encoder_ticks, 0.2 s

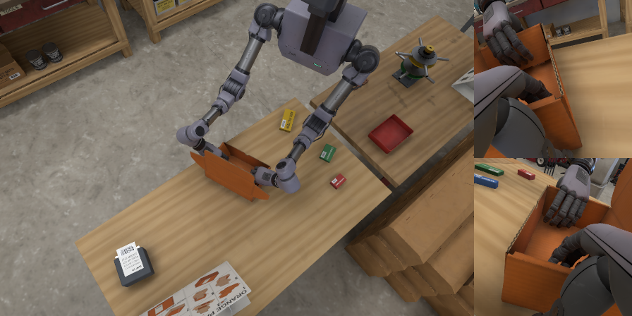R joints 38 3 65 50 -109 -64, 537 -162 837, -29 14 -95, 15 98 10, 60, tips 15 9 124, 24 84 125, 5 84 125, -14 84 121, -36 86 109. L joints 30 -10 76 38 -106 -62, 508 62 819, -25 -13 -96, -14 99 -9, 46, tips 15 -16 124, 23 -77 125, 5 -77 125, -13 -77 122, -35 -78 109. Torso joints 440. Base. Camera 1096 181 2190, -40 -18 -90, -50 87 5
2478,2085,2791,2621,813,1321,60,15,9,124,24,84,125,5,84,125,-14,84,121,-36,86,109,2385,1939,2908,2479,847,1345,46,15,-16,124,23,-77,125,5,-77,125,-13,-77,122,-35,-78,109,440,0,0,2048

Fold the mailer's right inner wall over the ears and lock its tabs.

2470,2085,2796,2619,814,1319,60,16,9,124,24,85,125,5,84,125,-14,83,121,-36,84,109,2386,1947,2883,2496,846,1356,46,15,-16,124,23,-77,125,5,-77,125,-14,-78,121,-35,-77,109,440,0,0,2048
